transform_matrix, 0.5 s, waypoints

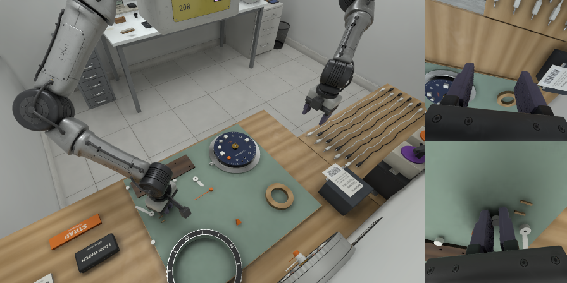R 388 -350 29, 1 0 -100, 49 -87 1, 12. L 450 248 191, 0 1 -100, 100 9 0, 60. Base. Camera 736 -409 756, -52 37 -77, 56 83 2
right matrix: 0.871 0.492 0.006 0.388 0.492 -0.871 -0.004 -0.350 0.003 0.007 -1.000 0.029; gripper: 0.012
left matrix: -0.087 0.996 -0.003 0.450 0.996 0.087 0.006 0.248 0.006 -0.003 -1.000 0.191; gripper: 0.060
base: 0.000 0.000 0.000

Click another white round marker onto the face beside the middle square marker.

right matrix: 0.876 0.482 -0.002 0.387 0.482 -0.876 0.002 -0.346 -0.001 -0.003 -1.000 0.044; gripper: 0.001
left matrix: -0.074 0.997 -0.003 0.450 0.997 0.074 -0.002 0.248 -0.001 -0.004 -1.000 0.191
